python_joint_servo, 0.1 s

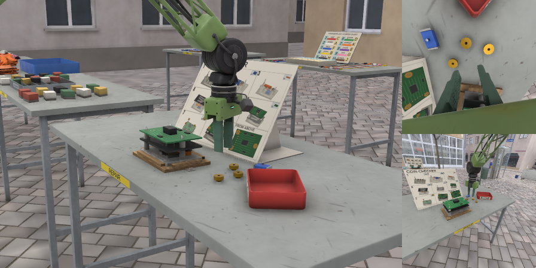R joints 6 44 91 0 45 -121, 928 -98 915, 1 0 -100, -91 -41 0, 36. Torso joints 603. Base. Camera 264 -1069 1245, 51 83 -24, 85 -52 0
arm.servo_j([0.112, 0.768, 1.583, -0.001, 0.785, -2.107])
arm.gripper.move(0.036)
torso.move(0.603)
base.move(0.000, 0.000, 0.000)

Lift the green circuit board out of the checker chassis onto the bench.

arm.servo_j([0.064, 0.731, 1.615, 0.000, 0.794, -1.956])
